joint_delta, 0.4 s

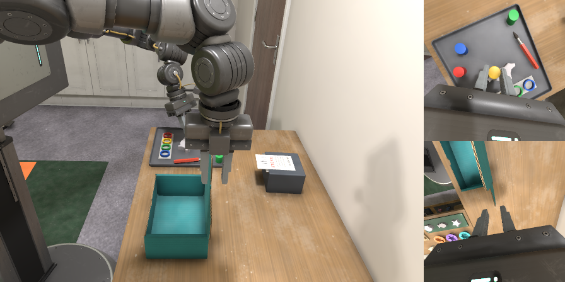R joints 116 3 -130 60 -69 41 -140, 658 -147 277, 0 0 -100, 96 27 0, 26. L joints 44 65 -56 124 -67 -31 -71, 468 354 66, 40 -16 -90, -39 -92 -1, 24. Torso joints 775. Base. Camera 738 -607 644, -16 83 -53, 97 22 5

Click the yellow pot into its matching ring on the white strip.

R500500500499500500500500 L422595502628576510429476 B500500500
